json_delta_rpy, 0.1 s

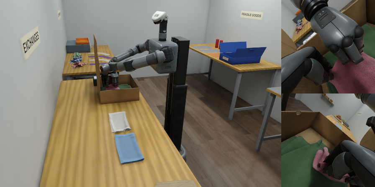R 406 -263 74, 0 15 -99, 1 99 15, 4, tips 15 34 124, 24 53 126, 6 56 125, -13 50 122. L 500 -257 76, -1 9 -100, -2 100 9, 2, tips 16 -34 124, 24 -54 126, 6 -51 125, -13 -47 121. Base. Camera 683 1684 860, -24 -88 -41, -97 25 1

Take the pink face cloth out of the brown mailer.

{"right": {"position": {"x": -0.1, "y": 2.2, "z": 4.3}, "rotation": {"roll": 0.7, "pitch": -0.2, "yaw": -0.1}, "grip": 0.00}, "left": {"position": {"x": -0.2, "y": 1.7, "z": 4.8}, "rotation": {"roll": 0.4, "pitch": 0.1, "yaw": -0.4}, "grip": 0.00}}
